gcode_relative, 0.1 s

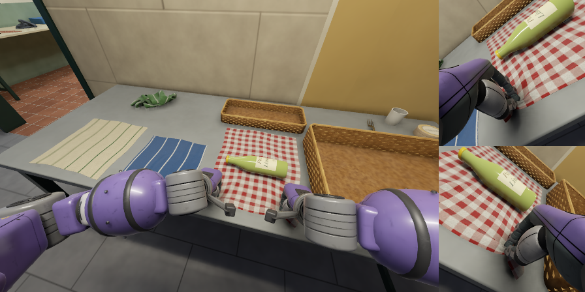R 437 -102 15, 1 -1 -100, 100 0 1, 0, tips 17 45 122, 21 56 126, 6 51 124, -13 49 122. L 434 104 14, 3 0 -100, -100 0 -3, 0, tips 15 -49 120, 23 -56 125, 3 -54 124, -12 -52 122. Base. Head 14 43. Camera 180 21 471, 71 18 -68, 25 -97 0

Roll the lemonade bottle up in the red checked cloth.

T1 G91 G1 X2.2 Y-0.5 Z7.0
T2 G91 G1 X2.9 Y-0.3 Z6.0 A-0.3 B0.7 C0.0 S0.0
